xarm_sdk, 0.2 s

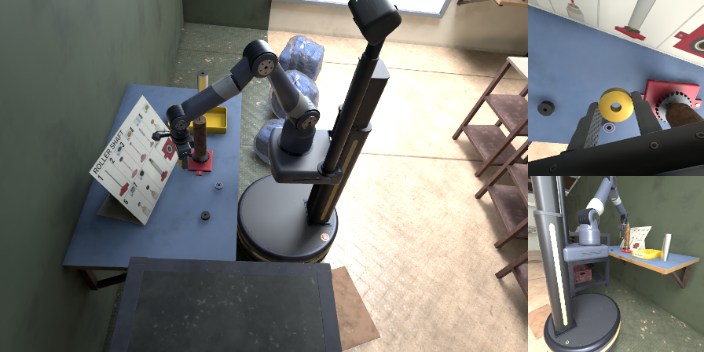R 535 174 866, -1 0 -100, 34 -94 0, 41. Base. Camera 402 1119 1938, -13 -63 -77, -99 7 11
arm.set_servo_cartesian([535.5, 174.2, 865.8, -179.9, 0.8, 19.9])
arm.set_gripper_position(313)
base.move(0.0, 0.0, 0.0)

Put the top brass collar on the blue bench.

arm.set_servo_cartesian([535.8, 175.9, 811.0, -180.1, 0.4, 20.3])
arm.set_gripper_position(239)
base.move(0.1, 0.0, 0.0)
